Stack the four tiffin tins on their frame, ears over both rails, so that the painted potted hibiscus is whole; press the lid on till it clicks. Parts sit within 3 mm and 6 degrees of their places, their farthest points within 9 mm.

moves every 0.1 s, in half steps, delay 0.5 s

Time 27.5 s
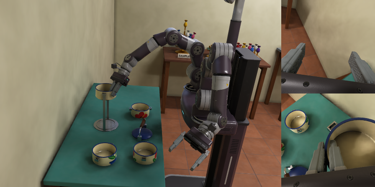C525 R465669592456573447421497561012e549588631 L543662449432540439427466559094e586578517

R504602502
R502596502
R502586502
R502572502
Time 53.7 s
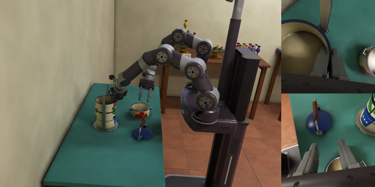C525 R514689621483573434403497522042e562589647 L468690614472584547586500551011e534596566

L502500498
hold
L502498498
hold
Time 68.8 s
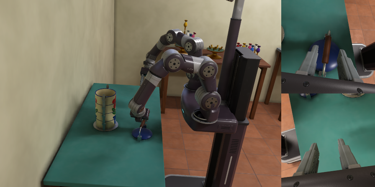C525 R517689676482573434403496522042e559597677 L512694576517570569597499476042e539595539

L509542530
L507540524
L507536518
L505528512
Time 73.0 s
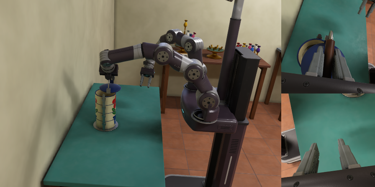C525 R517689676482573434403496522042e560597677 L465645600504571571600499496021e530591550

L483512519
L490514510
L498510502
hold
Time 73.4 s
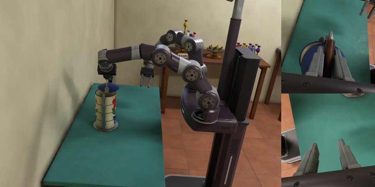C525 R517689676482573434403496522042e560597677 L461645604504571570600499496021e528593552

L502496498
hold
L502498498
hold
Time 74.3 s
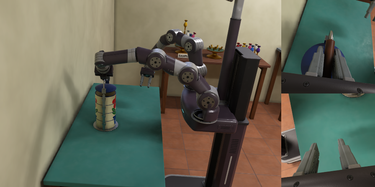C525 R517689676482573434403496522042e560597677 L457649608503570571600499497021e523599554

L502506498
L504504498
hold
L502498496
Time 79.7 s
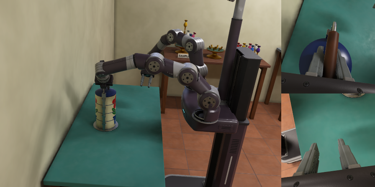C525 R517689676482573434403496522042e559598677 L457663608502572570600500496022e521605555

hold
hold
L502496498504500500520
L502494498
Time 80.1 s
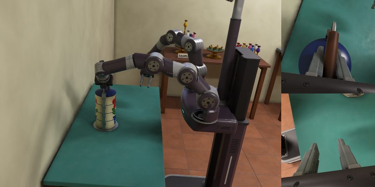C525 R516689676482573434403496522042e559598677 L458663608504572570600499496022e521604555

L502484492504500500500
L503470482
L503454468
L506446454500500500540
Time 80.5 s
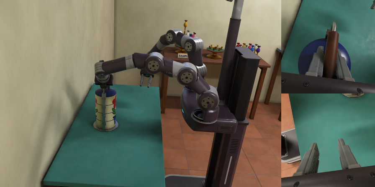C525 R516689676482573434403496522042e560597677 L458663608504571570600498496029e521604555

L513446439500500500540
L517450425500502500523
L522460417
L526470415
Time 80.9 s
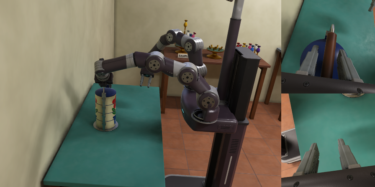C525 R516689676482573434403496522042e560597677 L458657605504570571600499496042e523601553

L530480417500502502500
L530488421
L527492433
L520496449
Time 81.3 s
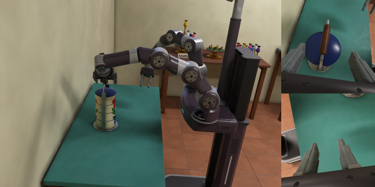C525 R517689676482573434403496522042e560597677 L460647592504570571600499496094e525596547

L511500472
L506500490
hold
hold
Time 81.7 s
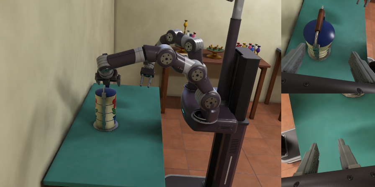C525 R517689676482573434403496522042e560597677 L466643575503570571600500495094e531590539

hold
hold
L502500500
hold
hold
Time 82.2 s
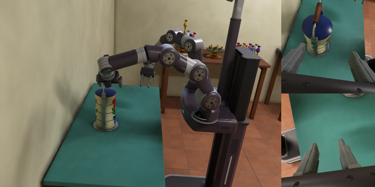C525 R517689676482573434403496522042e559597677 L467643570504570571600500495094e533588536

L502500498
hold
hold
hold
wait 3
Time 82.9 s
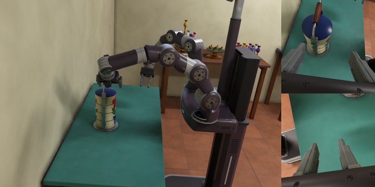C525 R517689676482573434403496522042e559597677 L467643570504570571600500495094e533588536

hold
hold
hold
hold
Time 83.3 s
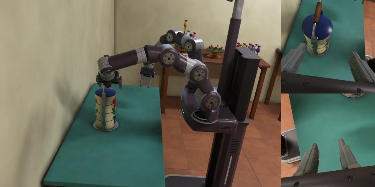C525 R517689676482573434403496522042e560597677 L467643570504570571600500495094e533588536

done
